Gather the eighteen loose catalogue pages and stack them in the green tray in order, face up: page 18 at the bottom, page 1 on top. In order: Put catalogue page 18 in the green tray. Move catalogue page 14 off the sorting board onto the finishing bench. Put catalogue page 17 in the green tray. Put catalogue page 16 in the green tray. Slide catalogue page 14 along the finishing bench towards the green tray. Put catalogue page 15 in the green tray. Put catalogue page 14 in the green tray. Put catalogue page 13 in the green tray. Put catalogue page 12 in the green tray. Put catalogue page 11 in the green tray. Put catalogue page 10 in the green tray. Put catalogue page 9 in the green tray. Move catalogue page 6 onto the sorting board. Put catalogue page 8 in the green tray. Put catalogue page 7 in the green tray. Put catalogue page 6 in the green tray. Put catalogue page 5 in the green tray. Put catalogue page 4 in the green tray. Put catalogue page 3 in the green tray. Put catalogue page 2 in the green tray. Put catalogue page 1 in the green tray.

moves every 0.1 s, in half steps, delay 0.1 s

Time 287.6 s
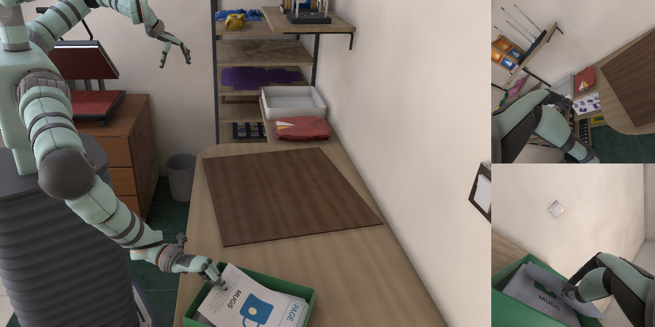C530 R484669406567569474555430454000t513533605i514545606m506537558e418592400 L436593585500600500416500445081t513510603i518411604m503410605e359542621

R498494501t500496499i500504500m500500501
Rt500486500i499515500m500500503
R496492501t500483499i498521500m500500504
R481488506i499517499
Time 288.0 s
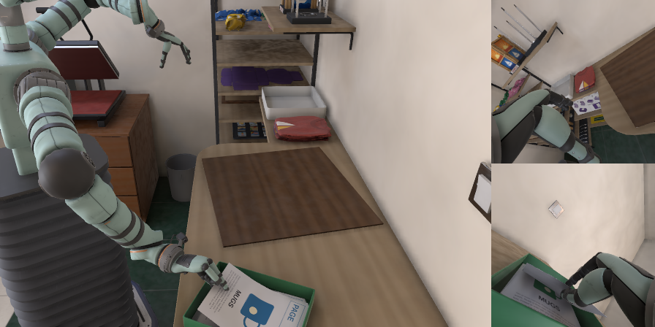C530 R484669406567569474555430454006t513526605i513552607m506537560e418592400 L436593585500600500416500445081t513510603i518411604m503410605e359542621

R451480518i500508499
R436476536
R445476556
R454468566t500499500
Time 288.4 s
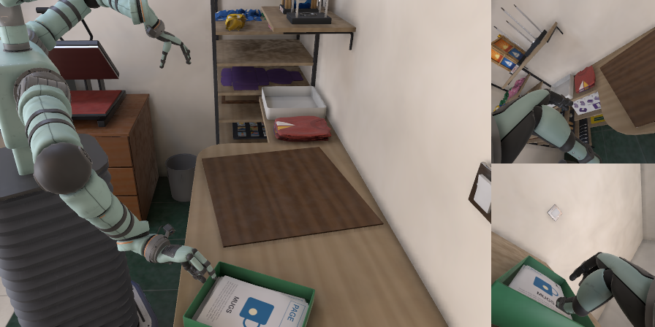C530 R473665413567570474555430454022t513516604i513563606m506537562e417589399 L436593585500600500416500445081t513510603i518411604m503410605e359542621

R448452559
R440438554
R437434552
R442442547
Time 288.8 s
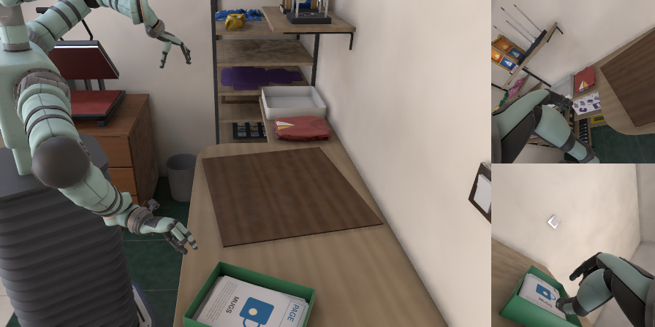C530 R461653426567570475555430454022t513515604i513563606m506537562e417585399 L436593585500600500416500445081t513510603i518411604m503410605e360542621

R455454536
R470470523
R486486509
R496494501
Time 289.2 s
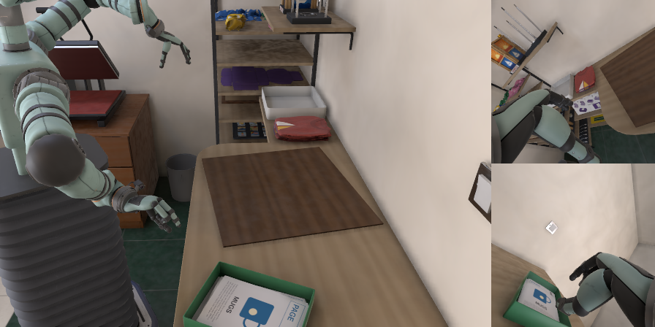C530 R454646431567570475555430454022t513515604i513563606m506537562e416585398 L436593585500600500416500445081t513510603i518411604m503410605e360542621

R498496501500500500500
hold
hold
hold
